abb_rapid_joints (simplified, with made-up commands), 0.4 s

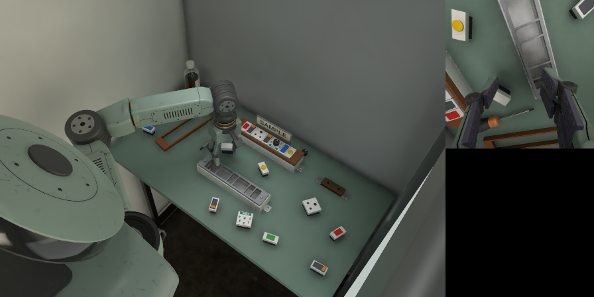R joints -71 96 85 110 83 93 71, 675 132 87, 0 0 -100, -95 33 0, 62. Torso joints 605. Base. Camera 94 -374 1130, 45 40 -80, 65 -76 -1
MoveAbsJ [-71.5,95.6,85.1,109.6,82.9,93.0,70.5], v10, fine, tool0;
g_MoveTo 61.7;
Set_torso [604.9];
Set_base [0.0,0.0,0.0];

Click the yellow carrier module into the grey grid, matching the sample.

MoveAbsJ [-64.1,97.9,86.6,106.2,81.8,91.0,33.1], v150, fine, tool0;
Set_base [0.0,0.1,0.0];
